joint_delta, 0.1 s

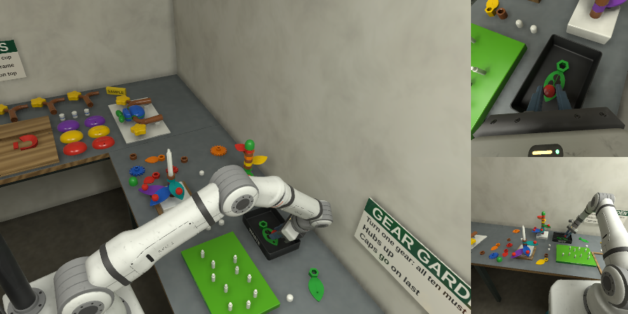R joints 8 61 71 32 71 42, 675 31 50, -22 54 -81, 92 39 1, 25. Torso joints 516. Base. Camera 65 -543 1037, 46 63 -62, 83 -56 4

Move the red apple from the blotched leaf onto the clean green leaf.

R536477510497511506475 B500500500
